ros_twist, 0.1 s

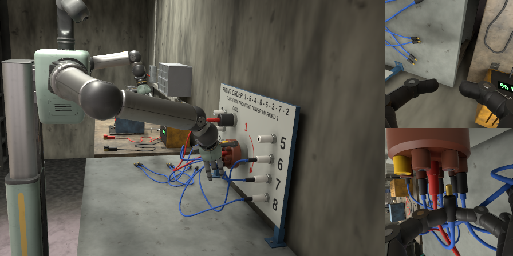R 584 -294 216, 39 71 -58, 1 -64 -77, 8, tips 0 -11 128, 23 78 145, 0 15 130, -23 78 145. L 441 427 257, 21 -33 -92, 0 94 -34, 24, tips 0 22 129, 23 -102 129, 0 -20 131, -23 -101 130. Base. Camera 178 -1388 602, 27 93 -23, 96 -27 6

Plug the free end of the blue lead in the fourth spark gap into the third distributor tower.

right_twist: {linear: {x: 0.008, y: -0.007, z: -0.006}, angular: {x: 0.00, y: 0.18, z: 0.21}}
right_gripper: {position: 0.000}
right_thumb: {thumb_x: 0.000, thumb_y: 0.000, thumb_z: 0.000}
right_index: {index_x: 0.000, index_y: 0.000, index_z: 0.000}
right_middle: {middle_x: 0.000, middle_y: 0.000, middle_z: 0.000}
right_ring: {ring_x: 0.000, ring_y: 0.000, ring_z: 0.000}
left_twist: {linear: {x: 0.000, y: 0.000, z: 0.000}, angular: {x: 0.00, y: 0.00, z: 0.00}}
left_gripper: {position: 0.024}
left_thumb: {thumb_x: 0.000, thumb_y: 0.000, thumb_z: 0.000}
left_index: {index_x: 0.000, index_y: 0.000, index_z: 0.000}
left_middle: {middle_x: 0.000, middle_y: 0.000, middle_z: 0.000}
left_ring: {ring_x: 0.000, ring_y: 0.000, ring_z: 0.000}
cmd_vel: {linear: {x: 0.000, y: 0.000}, angular: {z: 0.00}}
